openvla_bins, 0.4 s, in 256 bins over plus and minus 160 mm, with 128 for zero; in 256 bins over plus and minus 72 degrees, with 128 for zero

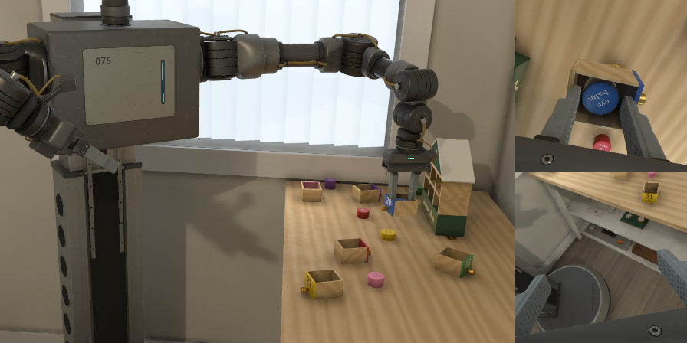R -295 -28 1171, 57 44 69, 64 28 -71, 110. L 368 62 1636, -5 95 32, -98 2 -20, 42. Base. Camera 693, 4 -95 -32

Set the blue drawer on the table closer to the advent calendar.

128 128 128 128 128 128 255 170 170 109 127 160 139 126 128 128 128
